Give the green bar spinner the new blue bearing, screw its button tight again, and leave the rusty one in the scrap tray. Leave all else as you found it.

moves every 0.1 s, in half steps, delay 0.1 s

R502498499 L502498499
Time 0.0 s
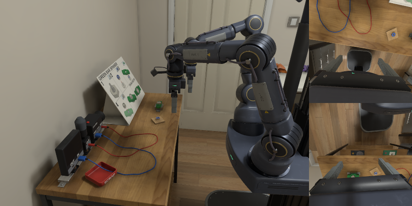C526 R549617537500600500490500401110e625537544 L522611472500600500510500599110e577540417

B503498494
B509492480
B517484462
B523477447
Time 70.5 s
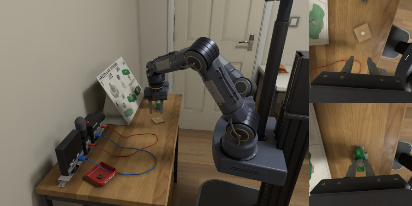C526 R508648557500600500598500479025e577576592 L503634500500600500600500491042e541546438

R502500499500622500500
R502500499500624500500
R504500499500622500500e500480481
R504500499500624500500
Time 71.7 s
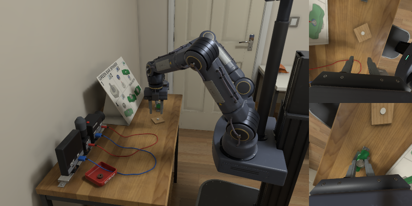C526 R508648557500600500405500470025e578561579 L503635500500600500600500491042e541546438

R502500499500622500500e498484475
R502500499500622500500
R502500499500624500500
R502500499501618502500
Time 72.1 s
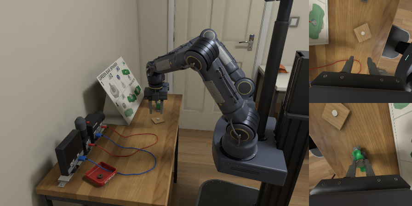C526 R508648557500600500416501554025e578557574 L503635500500600500600500491042e541546438

R502500499503594501500
R502500499502566499500e494486466
R504502499499550498500e490480442
R504502499500546500500e488472411
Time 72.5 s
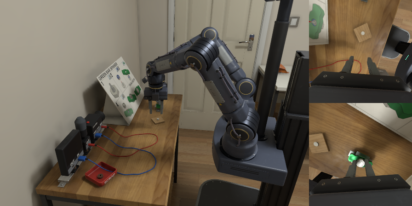C526 R508648557500600500473500596025e577552564 L503635500500600500600500491042e541546438

R504502499502546499500e484476393
R504502499502550499500e477488381
R504504499501554497500e474502369
R504504499501556497500e468518365
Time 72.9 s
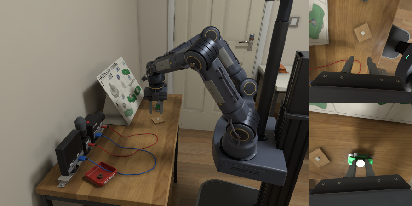C526 R508648557500600499508501600025e574549540 L503635500500600500600500491042e541546438

R504502499502556499510e465538362
R502502499502544499509e470540390
R502500499 L502498499
R502500499500504500500
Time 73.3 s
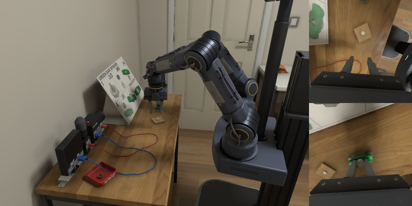C526 R508648557500600500541500591025e569554521 L503635499500600500600500491042e541546438

R503500501
hold
hold
R502500499500450500500e495506493
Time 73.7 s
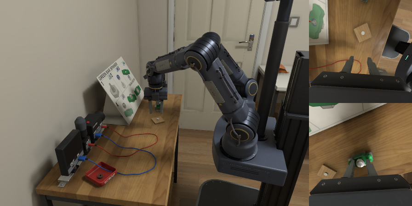C526 R508648557500600500542500591034e569554521 L503634499500600500600500491042e541546438

R502500499500402500500
R502500499500378500500
R503498501500380500500
R503498501500378500500
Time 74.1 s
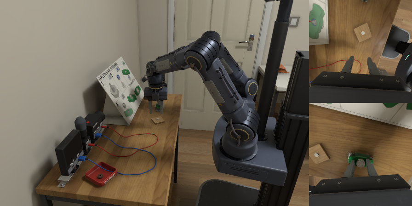C526 R508649557500600500478500597034e569553523 L503634499500600500600500491042e541546438

R502498499500376500500
R502498499500378500500
R502498499500376500500
R503498501500378500500
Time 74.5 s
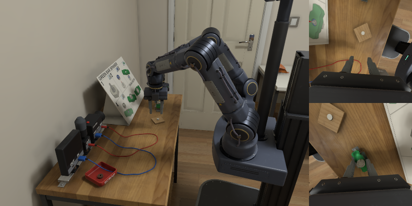C526 R508648557500600500410500545034e572550533 L503634499500600500600500491042e541546438

R503498501500378500500
R502498499500378500500
R502498499500378500500
R502498499500378500500
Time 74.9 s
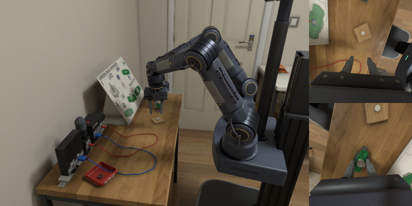C526 R508648557500600500413500450034e575549544 L503634499500600500600500491042e541546438

R502500499500378500500
R502500499500378500500
R502498499500380500500
R502498499499376498500
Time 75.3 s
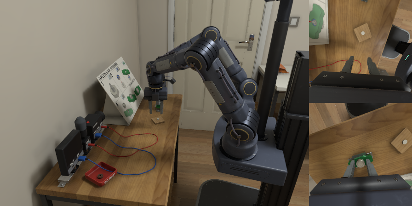C526 R508648557500600500482500402034e576549553 L503634500500600500600500491042e541546438

R502498499499376498500
R503498501500376500500
R502498499501376502500
R502498499500380500500
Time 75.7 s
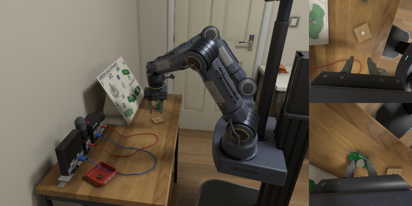C526 R508648557500600500565500424034e577551560 L503634500500600500600500491042e541546438

R502500499500380500500
R502500499500380500500
R502500499500376500500
R502498499500374500500
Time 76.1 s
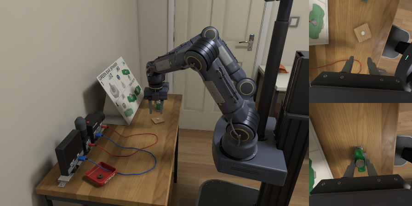C526 R508648557500600500599500489034e578553565 L503634500500600500600500491042e541546438

R502498499500378500500
R502498499500378500500
R502500499500378500500
R502498499500376500500
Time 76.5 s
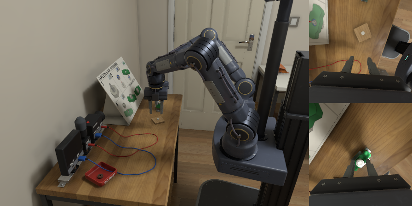C526 R508648557500600500565500576034e578557573 L503634500500600500600500491042e541546438

R502498499500384500485
R502498499500426500500
hold
hold
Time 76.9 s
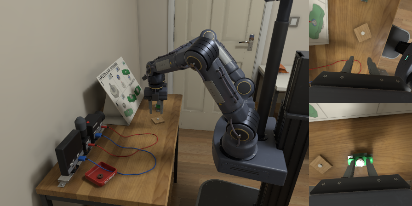C526 R508648557500600500515500599033e578559576 L503635500500600500600500491042e541546438

hold
hold
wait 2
R502500499500548500490
R502500499500596500500
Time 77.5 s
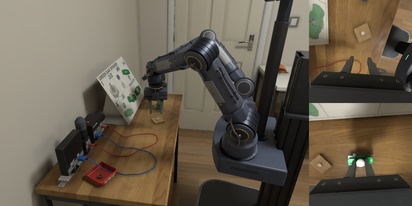C526 R508648557500600500517500599025e578559576 L503635500500600500600500491042e541546438

R502500499500620500500
R502500499500622500500
R502500499500622500500
R502500499500622500500
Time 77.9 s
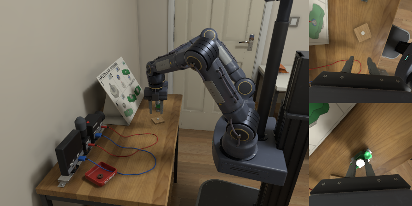C526 R508648557500600500585500552025e578555570 L503635499500600500600500491042e541546438

R503500501502622499500
R503500501502624499500
R503500501500622500500
R503500501500624500500
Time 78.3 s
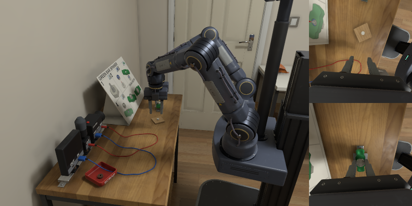C526 R508648557500600500598500479025e577553566 L503635499500600500600500491042e541546438

R504500501500624500500
R504500501501622497500
R504500501501622497500e492492458
R504500501499624498500
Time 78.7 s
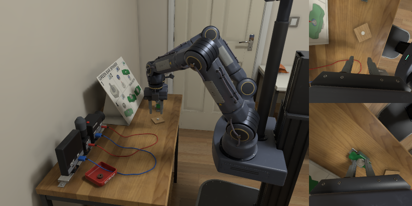C526 R508648557500600500537500407025e577550557 L503635499500600500600500491042e541546438

R504500501500624500500
R504500499500622500500
R504500499499624498500
R504500499499624498500
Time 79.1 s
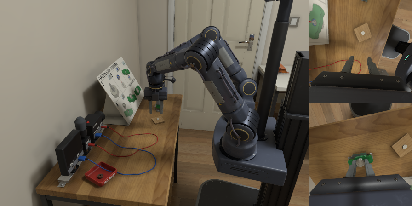C526 R508648557499600500462500408025e576549551 L503634500500600500600500491042e541546438

R504500499499622498500
R504500499500622500500
R504500499500624500500
R503500497499624498500
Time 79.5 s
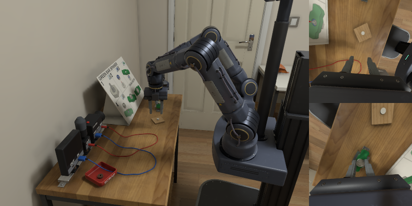C526 R508648557499600500402499481025e574549541 L503634500500600500600500491042e541546438

R503500497499622498500
R503500497500624500500
R503500497500622500500
R504500499500622500500e483516446
